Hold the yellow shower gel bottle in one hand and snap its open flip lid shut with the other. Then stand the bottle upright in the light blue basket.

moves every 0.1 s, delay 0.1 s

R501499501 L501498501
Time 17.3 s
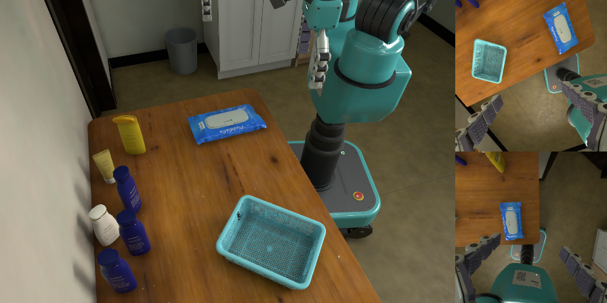C548 R484611480500600500495500600116e572517531 L541606402500600500495500600116e616518473

R499502497500500502500
R495507491500500504500
R488516480500500508500
R480526469499501513500 L501499501
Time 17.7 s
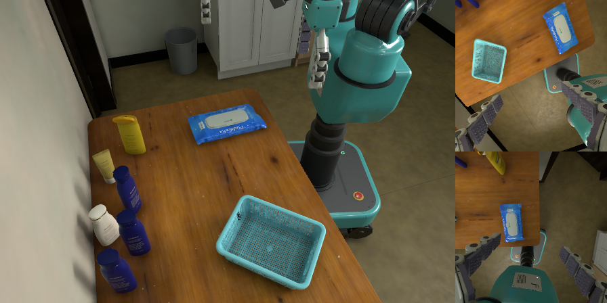C548 R482614477496600500495500600116e570518530 L541606402500600500495500600116e616518473

R474534461499501517500
R472537456499501519500
R472538455499501520500
R471538454499501520460
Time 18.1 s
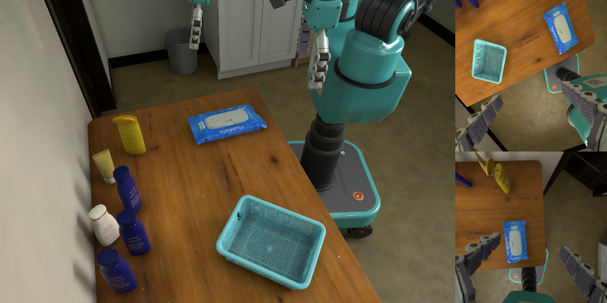C548 R472627462475597500497499600116e563522521 L541606402500600500495500600116e616518473

R471539455499501520460
R471539454499501520460
R471539454499500520460
R471538454499500520465
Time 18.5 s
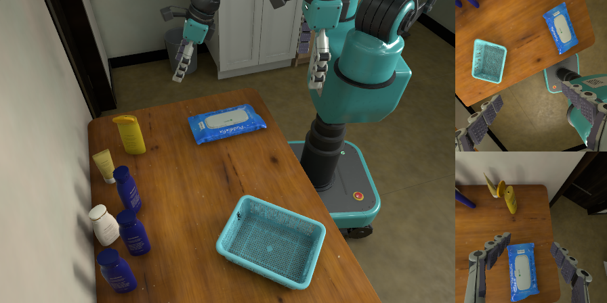C548 R462642446453588500498499600076e554532507 L541606402500600500495500600116e616518473

R472537455499500520500
R473537456499501519500
R477532463499501516500
R482524471499500513500
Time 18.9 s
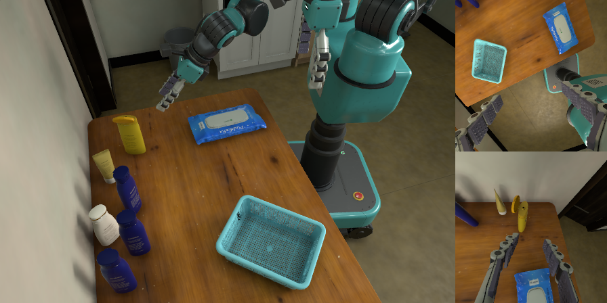C548 R452655430435576500499499600054e547547492 L541606401500600500495500600116e616518473

R489514483499500508500
hold
hold
hold
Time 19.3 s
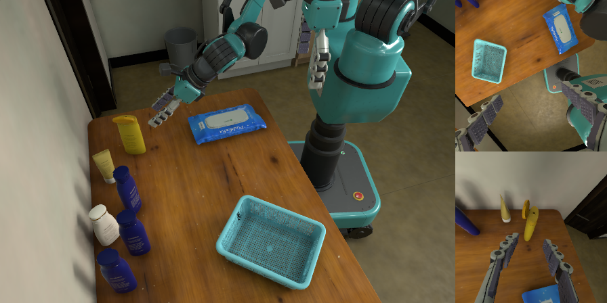C548 R449659426430571500499500600054e546553488 L541606402500600500495500600116e616518474

hold
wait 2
R501496502
hold
hold
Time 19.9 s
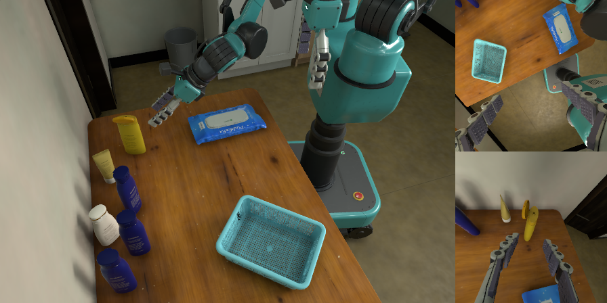C548 R449659426430571500499500600054e546552488 L541606402500600500495500600116e616518473

hold
hold
R496503501500500502500
R489508501500500503500
R478518500500500506500
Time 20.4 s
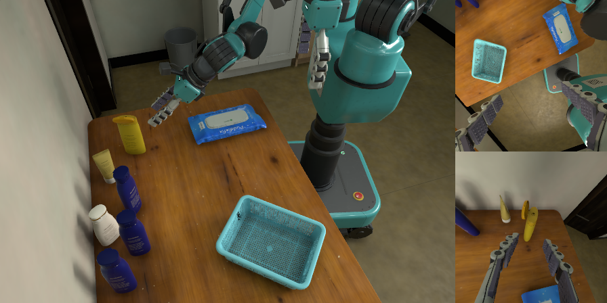C548 R448660426429570500499500600054e545554487 L541606402500600500495500600116e616518473

R468526499500500507500
R463531499499499509500
R463532499499499509500
R469526500500499508500
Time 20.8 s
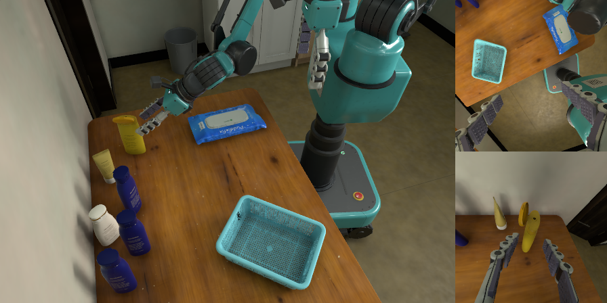C548 R437669425423564499499500600054e540563485 L541606401500600500495500600116e616518473

R476520500500500506500
R483514500500500504500
R488510501
R492505501
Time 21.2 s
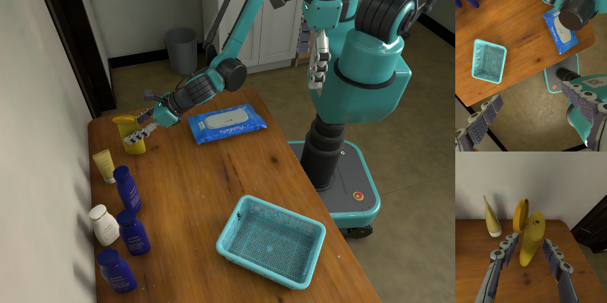C548 R428677425419558499499500600054e534577483 L541606402500600500495500600116e616518474

R496502501
hold
hold
R501498501500500501460
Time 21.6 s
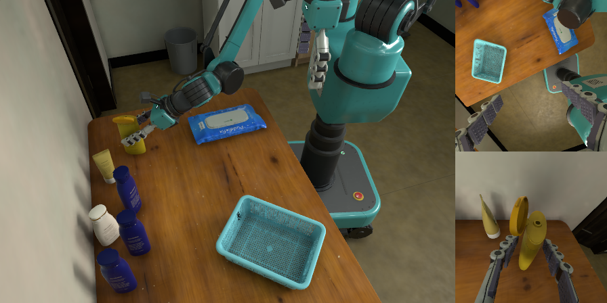C548 R427678425419558499499500600054e533579483 L541606402500600500495500600116e616518474

R501498501500500501460
R501498501500500501460
R501498501500500500464
hold
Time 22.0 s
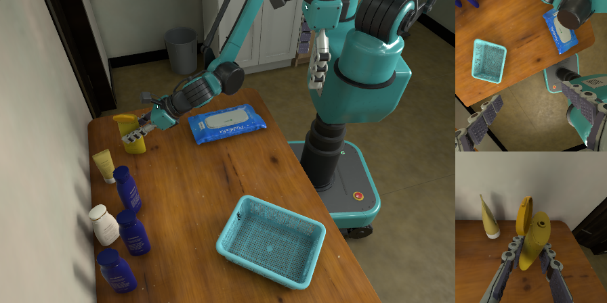C548 R427678425418558499499500600030e533579482 L541606402500600500495500600116e616518473

hold
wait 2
R503490501 L497501499500498500500
R507482501 L492505496499496500460
R520475500499499500500 L482512491499492500460
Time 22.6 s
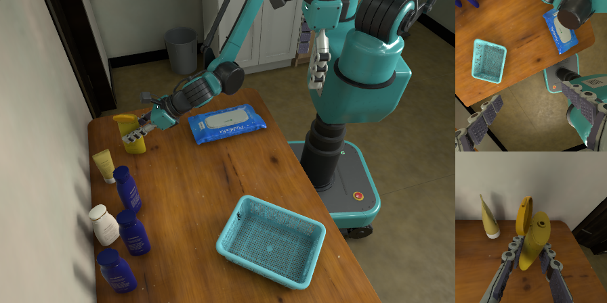C548 R427677425418558499499500600030e534576483 L540607401500600500494500600116e615518472

R534473498500498500500 L474518486499488500460
R548475491500495500500 L467523482499485500500
R556478483500491500500 L463525480498484500460
R558483473500485501500 L462526479498483500460
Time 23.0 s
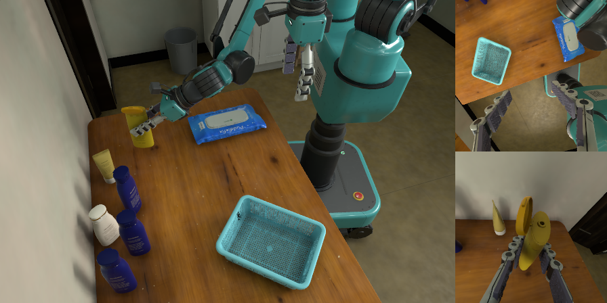C548 R439669423419558496495500600030e541564483 L531614396501600499480501598076e603514461

R557487466500480501500 L461526480498482500460
R554490461500477500500 L461526480498482500460
R552492459500476500500 L461526479498482500460
R552492458500476500500 L461526479498483500474
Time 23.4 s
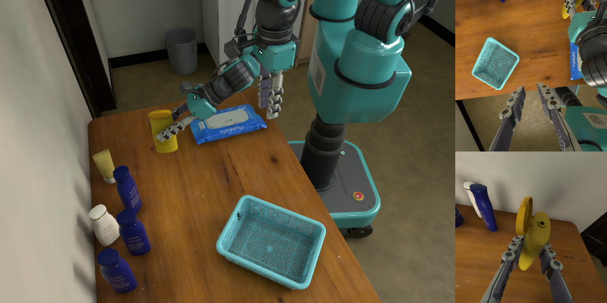C548 R456665413421558480475500597030e547558482 L519623389502600498462503592026e591514450

R552492458500476500500 L462526479498483500500
R552491459500476500500 L464525480498484500500
R549492461499477500500 L467523483498485500500
R541493468499481500500 L474517487499488500500
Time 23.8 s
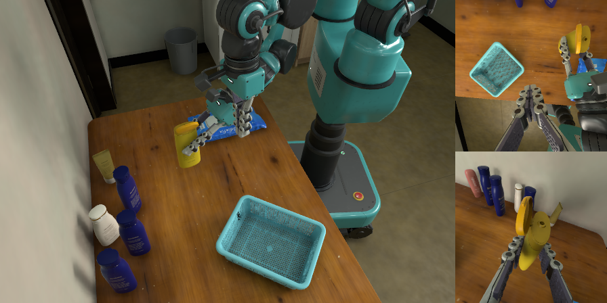C548 R476663397431558456446500584030e555553481 L503634381504600496441506581000e571520436

R530494476499486500500 L483511492499492500500
R517495487 L491505496
L497501499499498501500
R503498500
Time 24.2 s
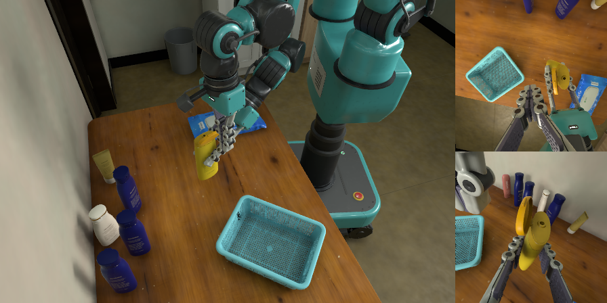C548 R485661389439558446434500575030e557552480 L497639377505600495434507575000e566522433

hold
hold
hold
hold
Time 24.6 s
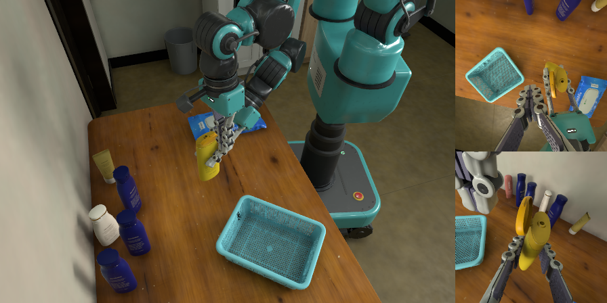C548 R486662389439558446434500575030e557553480 L497639377504600495433506574000e566522433

L502496502
L502495502
hold
hold
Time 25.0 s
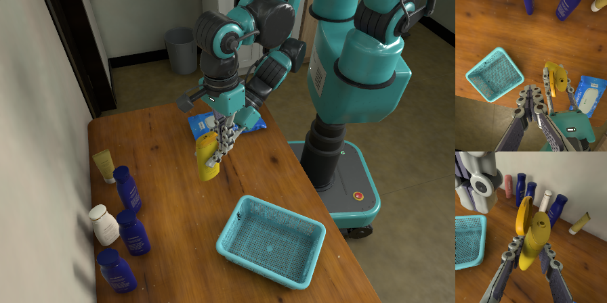C548 R486662389439558446434500575030e557553480 L497638377504600495434506574000e567522433

hold
L493499507499501498500
L486500513498502497500
L482499518
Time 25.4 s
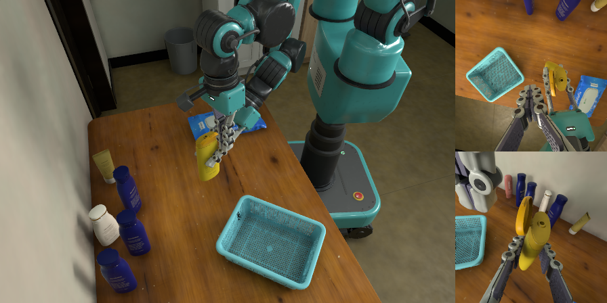C548 R486662389439558446434500575030e557553480 L496638378505600495434507575000e565522433

L482496520
L484494520500501500500
L484494521
R501497501 L484497521
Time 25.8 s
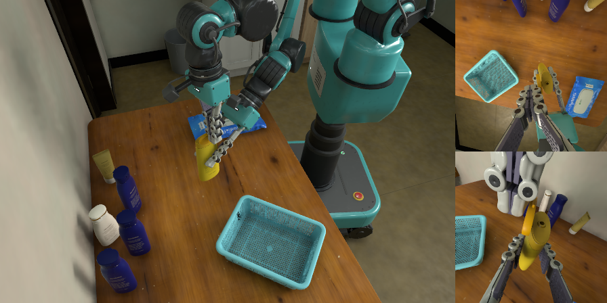C548 R486662389439558446434501575030e557553480 L489637385507600493435510576000e563523435

L485501520
L489506515
L495510509
L498513505
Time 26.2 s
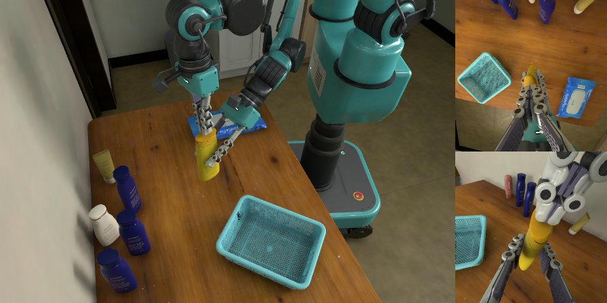C548 R486662389439558446434500575030e557553480 L484639391507600493436510576000e560524436

L500514503
L499516504
L499516504
L500514503
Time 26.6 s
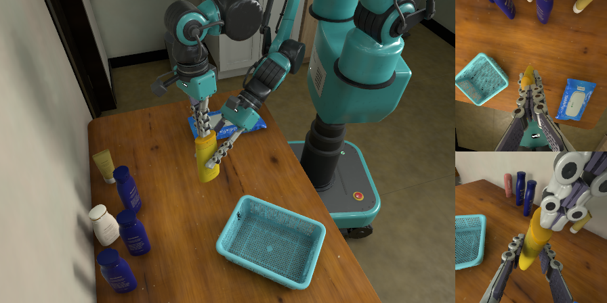C548 R485663389440558446434502575030e556554480 L483642392507600493436510576000e558525436

L501512503
hold
hold
hold
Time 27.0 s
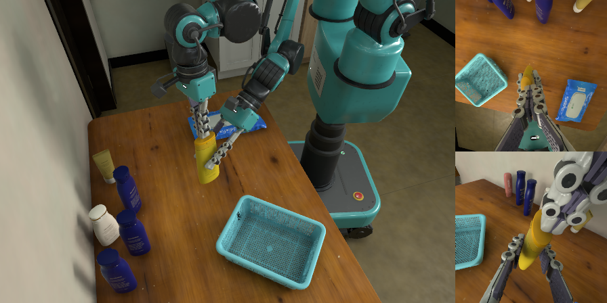C548 R485664389440559446434502575030e556554480 L483643392507599492436510576000e558525436

L501500501
R504490500501499503500 L501489501
R509489495501496503500 L503471499
R516490487501493502500 L505457495
